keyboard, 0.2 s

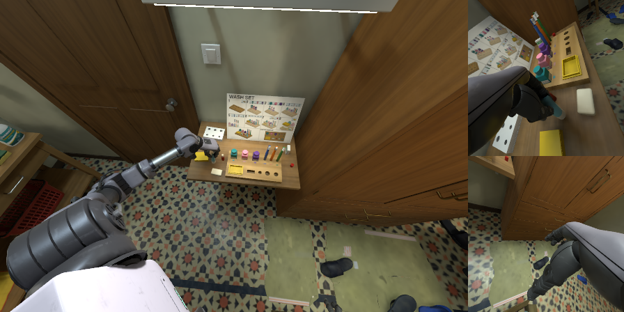R 310 772 -224, 0 100 0, 71 0 70, 96, tips 15 -12 123, 26 105 124, 5 106 125, -16 106 122, -40 102 103. L -118 762 443, 0 100 0, -95 0 -32, 7, tips 14 -34 125, 21 -57 126, 5 -56 126, -11 -40 60, -27 -38 55. Base. Head 45 60. Camera 856, 0 87 50, 100 0 0

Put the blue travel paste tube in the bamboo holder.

L> d5 r23 s29 q8 x7 thumb 0 1 0 index 0 1 -1 ring 0 -1 -2 little 0 -1 -1
